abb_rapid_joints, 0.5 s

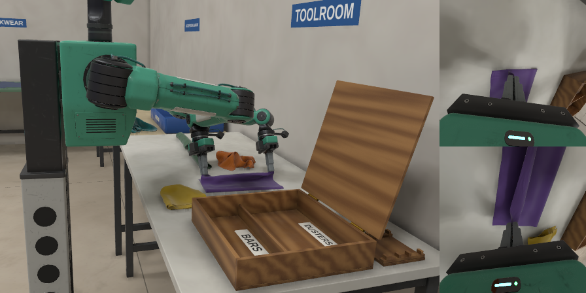R joints 80 -12 -108 85 83 -99 -103, 424 116 894, 4 -43 -90, 37 -83 41, 2. L joints 62 29 -69 72 87 -71 -146, 695 110 896, 1 -47 -88, -2 -88 47, 2. Torso joints 703. Base. Camera 42 -1367 1378, 28 93 -24, 96 -27 4
T_ROB_R: MoveAbsJ [80.2,-11.9,-107.9,85.1,83.1,-99.0,-102.8], vmax, fine, tool0;
T_ROB_R: g_MoveTo 1.9;
T_ROB_L: MoveAbsJ [62.0,28.8,-69.0,72.4,86.8,-71.0,-145.7], vmax, fine, tool0;
T_ROB_L: g_MoveTo 1.8;
Set_torso [703.2];
Set_base [0.0,0.0,0.0];

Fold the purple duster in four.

T_ROB_R: MoveAbsJ [77.9,-16.4,-109.0,78.1,82.2,-98.7,-104.7], vmax, fine, tool0;
T_ROB_R: g_MoveTo 1.7;
T_ROB_L: MoveAbsJ [60.4,30.8,-68.1,71.4,87.5,-70.6,-149.3], vmax, fine, tool0;
T_ROB_L: g_MoveTo 0.0;
Set_base [0.2,-0.2,0.0];
